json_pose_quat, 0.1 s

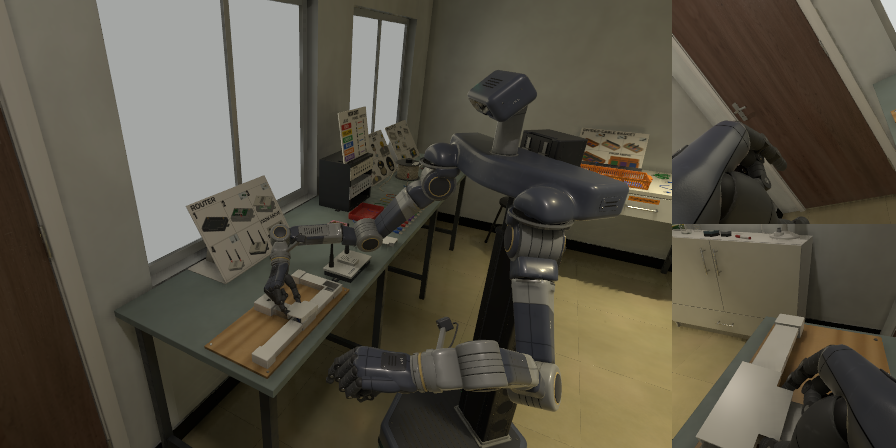R 565 -141 807, -37 47 -80, 71 70 8, 29, tips 15 18 124, 15 77 125, 6 45 63, -10 43 56, -22 42 51. L 548 343 977, 45 -30 -84, -79 32 -53, 32, tips 15 -14 125, 15 -79 125, 6 -43 74, -10 -40 66, -21 -39 60. Base. Camera 723 827 1530, -26 -87 -41, -96 27 3
{"right": {"position": [0.565, -0.141, 0.807], "rotation": [0.273, -0.356, -0.880, -0.155], "gripper": 0.029, "thumb": [0.015, 0.018, 0.124], "index": [0.015, 0.077, 0.125], "middle": [0.006, 0.045, 0.063], "ring": [-0.010, 0.043, 0.056], "little": [-0.022, 0.042, 0.051]}, "left": {"position": [0.548, 0.343, 0.977], "rotation": [0.111, -0.523, 0.805, -0.257], "gripper": 0.032, "thumb": [0.015, -0.014, 0.125], "index": [0.015, -0.079, 0.125], "middle": [0.006, -0.043, 0.074], "ring": [-0.010, -0.040, 0.066], "little": [-0.021, -0.039, 0.060]}, "base": [0.000, 0.000, 0.000]}

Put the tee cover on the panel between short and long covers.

{"right": {"position": [0.565, -0.139, 0.805], "rotation": [0.266, -0.361, -0.883, -0.138], "gripper": 0.014, "thumb": [0.017, 0.040, 0.119], "index": [0.018, 0.054, 0.120], "ring": [-0.011, 0.043, 0.056], "little": [-0.022, 0.041, 0.051]}, "left": {"rotation": [0.111, -0.523, 0.805, -0.256]}}
